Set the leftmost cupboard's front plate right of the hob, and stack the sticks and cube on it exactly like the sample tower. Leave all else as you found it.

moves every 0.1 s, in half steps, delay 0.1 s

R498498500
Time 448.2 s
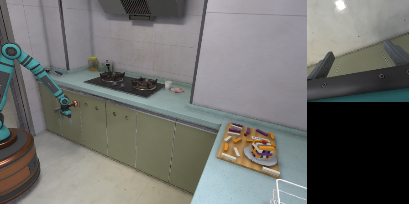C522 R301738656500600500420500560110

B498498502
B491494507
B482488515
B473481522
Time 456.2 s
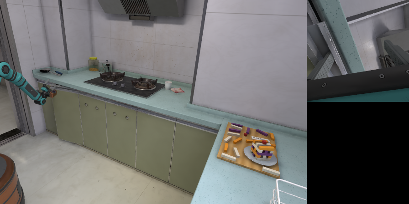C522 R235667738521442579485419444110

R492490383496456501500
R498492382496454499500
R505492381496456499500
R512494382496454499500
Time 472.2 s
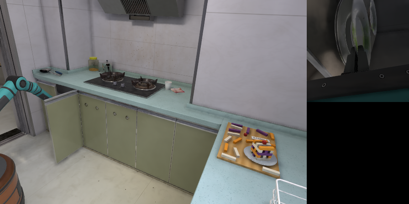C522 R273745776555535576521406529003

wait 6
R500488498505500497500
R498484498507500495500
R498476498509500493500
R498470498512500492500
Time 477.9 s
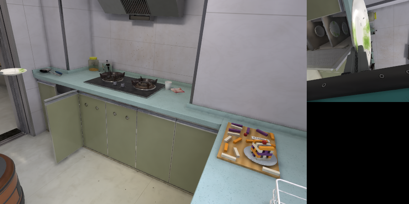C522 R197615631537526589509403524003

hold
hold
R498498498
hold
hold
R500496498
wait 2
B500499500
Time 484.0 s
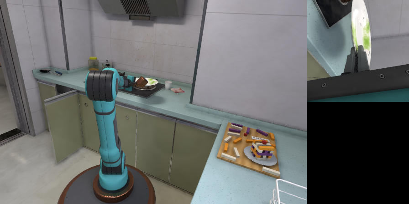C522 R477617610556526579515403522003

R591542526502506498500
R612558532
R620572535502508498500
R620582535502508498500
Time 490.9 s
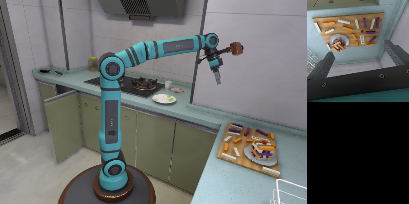C522 R596575515539591487531500595106

R556560481502452513500
R580588473501432518500
R595612470500414522500
R599628467498402526500
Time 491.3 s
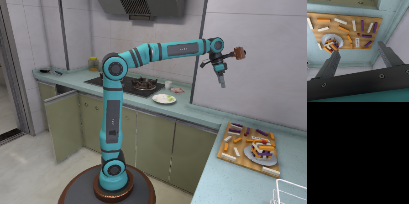C522 R605585512534594497506501600083

R593634467496396526500
R583636468491394527500
R572638470488392524500
R560638472484392524500
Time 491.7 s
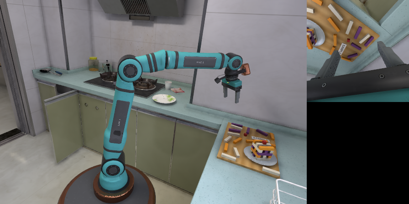C522 R620606507518598509451501587083

R549640474480394519500
R539638476479402517500
R530634481484422511500
R520622487488444508500
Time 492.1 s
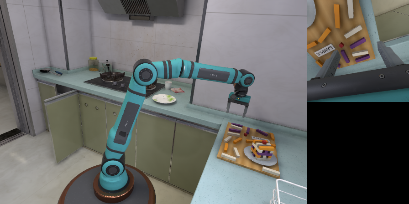C522 R629629503503600504412501547083

R512594492493468503500
R503562494
R500532498
R498512500500500500500
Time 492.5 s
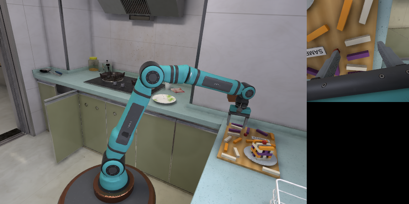C522 R631644502500600500404500529083

hold
hold
hold
R498512500
R498528500
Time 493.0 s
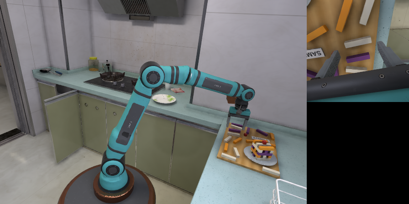C522 R631645502500600500404500529083

R498548500
R498556500
R498552500
R498538500
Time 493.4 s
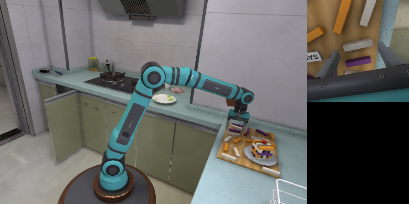C522 R631653502500600500404500529083

R498520500
hold
hold
R498498500500500500497
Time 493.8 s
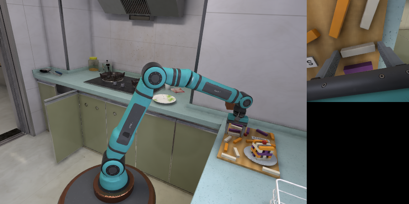C522 R631657502500600500404500529083

hold
hold
R498498500500500500497
hold
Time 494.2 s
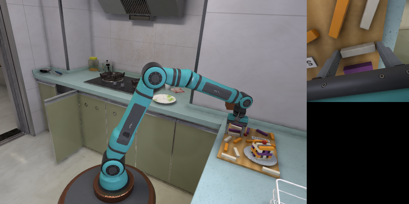C522 R631657502500600500404500529077

R498498500500500500497
hold
R498496500500500500497
hold
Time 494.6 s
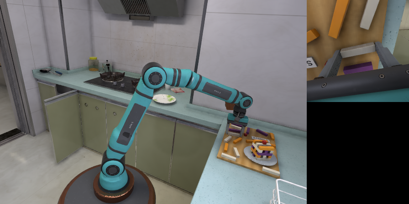C522 R631657502499600500404500529072

R498496500500500500497
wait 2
R496494497500500498496
R496482497500500498508
R496466497
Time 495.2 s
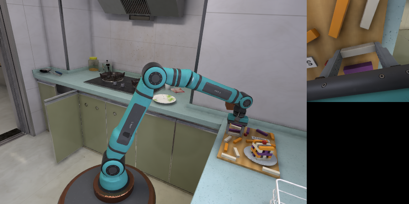C522 R631657502500600500404500529071

R498452500
R498450500
R498460500
hold
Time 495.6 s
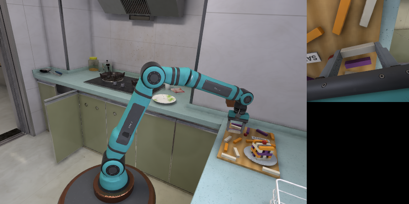C522 R631650502500600500404500529072

hold
hold
hold
R483490507500498500500
R463480516500496500500
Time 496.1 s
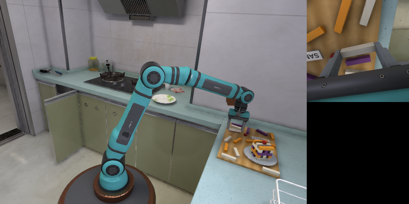C522 R631649503500600500404500529072

R427462534500494500500
R394448550500492500500
R369440566500490500500
R355444576500488500500
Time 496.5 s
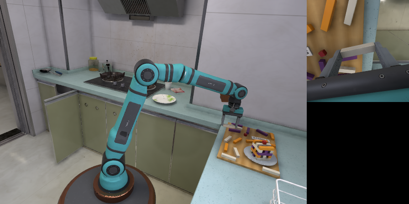C522 R617642509500600500403500526072

R349454583502488500500
R348466589502488502500
R347478595502488502500
R349486599502488502500
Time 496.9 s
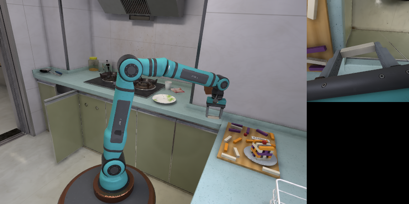C522 R594636523500600500402500519072

R354492606502488502500
R359496611502488500500
R364498616502488500500
R369498623502488500500
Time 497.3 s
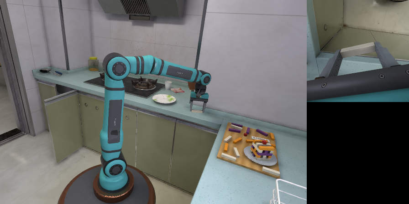C522 R572636541500600500401500512072

R374498628502488502500
R379498635502488502500
R388498643502488502500
R395498650502490500500
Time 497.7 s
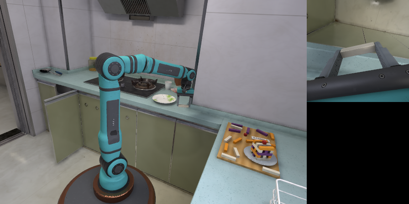C522 R553636561500600499400500506072

R403498658502492500500
R413498663
R424498667
R434500671
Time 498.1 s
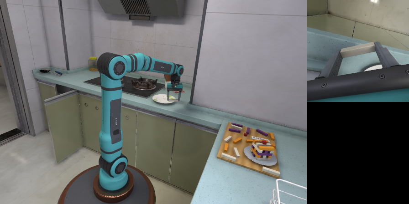C522 R539636586501600500400501502072

R445504675
R455512675
R465522675
R475534668
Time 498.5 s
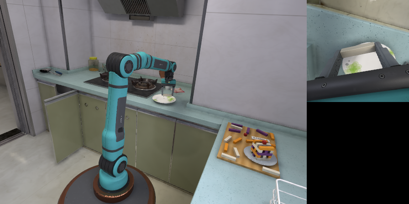C522 R532637610500600500400500502072

R485540658
R491544643
R498540617
R501534589
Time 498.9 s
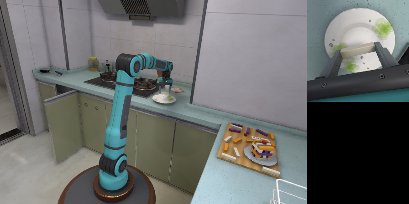C522 R530644637500600500400500502072

R502522559
R502512535
R501506518
hold
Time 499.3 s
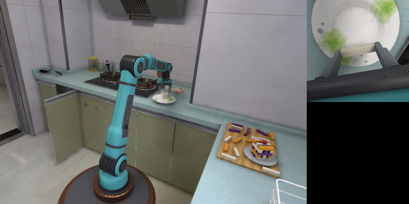C522 R530647645500600500400500502072

hold
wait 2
R500508498
R498520500
R498540500
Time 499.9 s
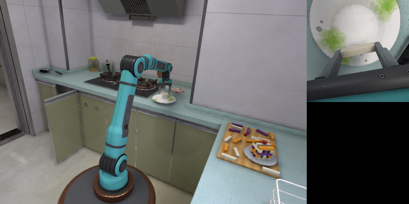C522 R530648645500600500400500502072

R498550500
R498552500
R498546498
R498530500
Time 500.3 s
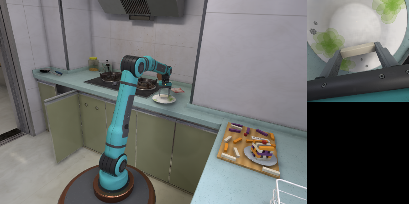C522 R530656646500600500400500502072

R498520498
hold
hold
hold
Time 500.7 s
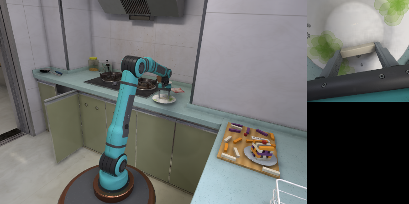C522 R530659646500600500400500502072

R500498500500498500512
hold
hold
hold
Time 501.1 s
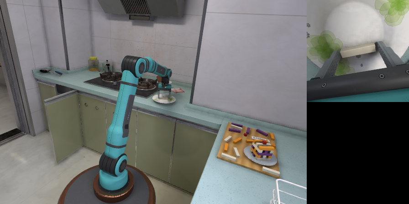C522 R530659646500600500400500501084

R498496498
R498486498
R501472496
R504448487500498500500
R509428471500494500500
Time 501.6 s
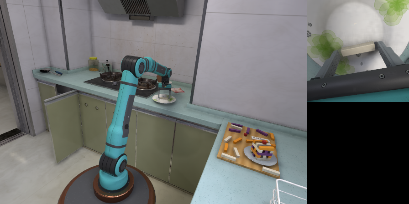C522 R530656645500600500400500501084

R524416435500488500500
R538414401500480500500
R552420367500472500500
R559430350500468500500
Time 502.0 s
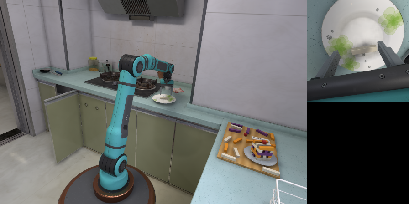C522 R535643633500600500400500492084

R565446339498466500500
R567460335498464500500
R572476330498464500500
R575486328498462500500
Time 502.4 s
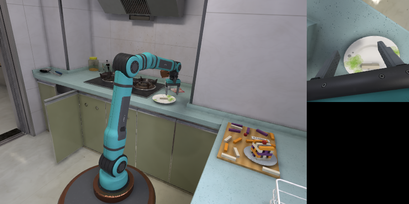C522 R545636607500600500404500473084

R579494329498462500500
R581498329498462500500
R584498330498462500500
R586498330498464498500
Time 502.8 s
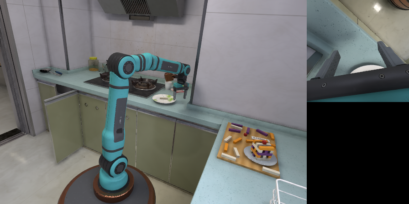C522 R558636581499600500412500453084

R588498331498464498500
R590500333498466498500
R592500333498470500500
R596500334498478500500
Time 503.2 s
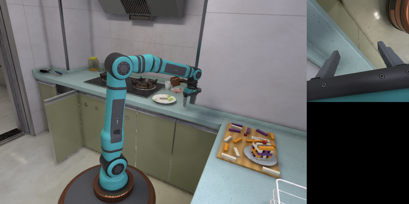C522 R572636554500600501422500437084

R598500334498486500500
R600500335
R602502337
R603506339
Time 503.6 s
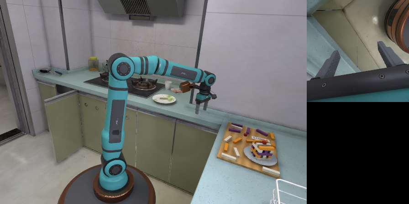C522 R587636529499600501426500432084

R604514344
R604524348
R598532357
R590536369
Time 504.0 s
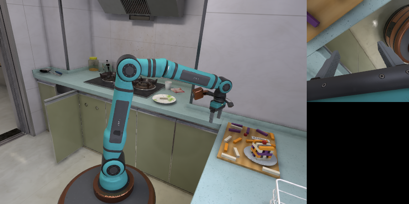C522 R604639505499600501426500432084

R575534393
R559530417
R542520444
R527514464
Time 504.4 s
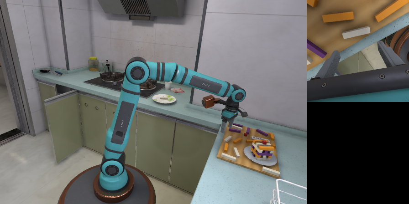C522 R614644490500600501426500433084

hold
hold
hold
R498498498
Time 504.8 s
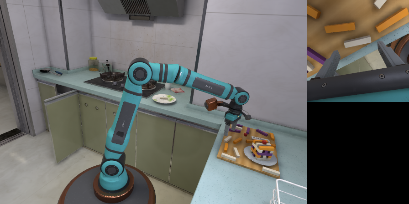C522 R616645487500600500426500433084

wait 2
R498512500
R498530502
R500550502
R500560500
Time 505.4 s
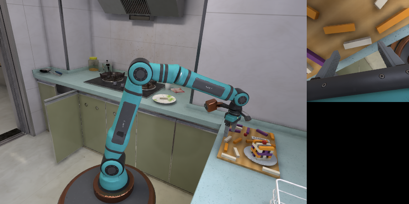C522 R616649488500600500426500433084

R498552500
R498538498
R496520499
hold
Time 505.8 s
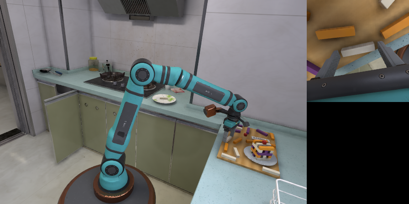C522 R616656488500600500426500433084

hold
R498498500500498500497
R498496500500498500496
R498496500500500500497
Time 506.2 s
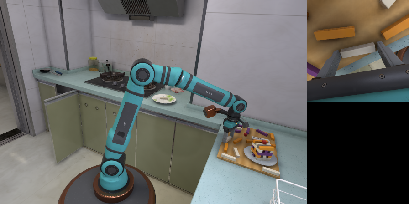C522 R616657488500600500426500432080

hold
R498498498500500500497
R498498498
R498498498500500500497
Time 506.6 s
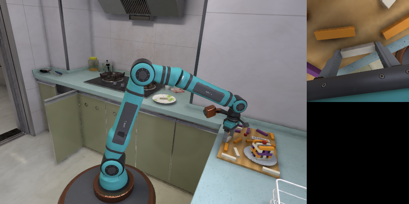C522 R616657488500600500426500432075

hold
R496496499500500498497
hold
R498494500
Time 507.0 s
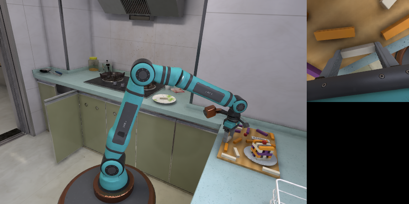C522 R616657487500600500426500432072

R498482500500500500500
R498466500
R498454500
R498450500
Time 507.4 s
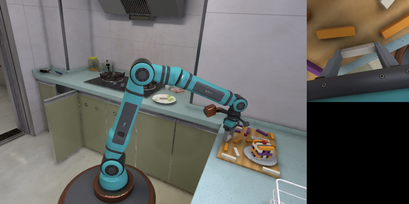C522 R616654488500600500426500432072

R498462500
hold
hold
hold
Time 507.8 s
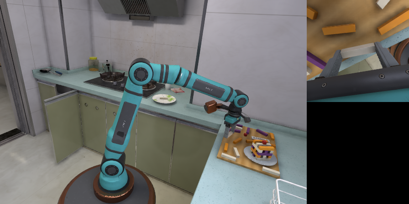C522 R616649488500600500426500432072

hold
R486490512500502500500
R473480528500504500500
R449462558500510500500
R429448583500514500500
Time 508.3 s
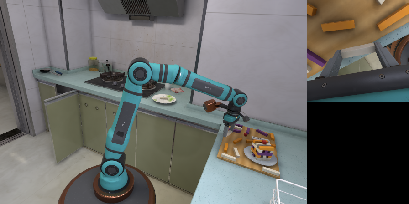C522 R613647491500600500425500434072

R410442608500518500500
R400444621500520500500
R394454630502522500500
R393464634502522500500
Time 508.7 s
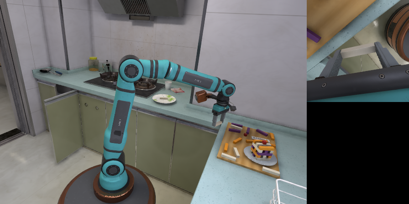C522 R599639509500600499419499442072

R393476638502522500500
R394484642502522500500
R395492646502522500500
R397496647502522500500
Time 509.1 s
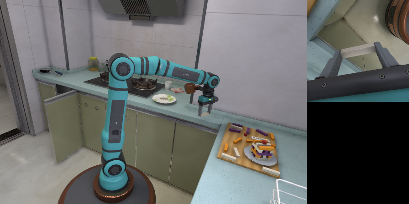C522 R583636531500600499412500453072

R399498649502522500500
R401498649502524500500
R403498650502524500500
R405498650502524500500
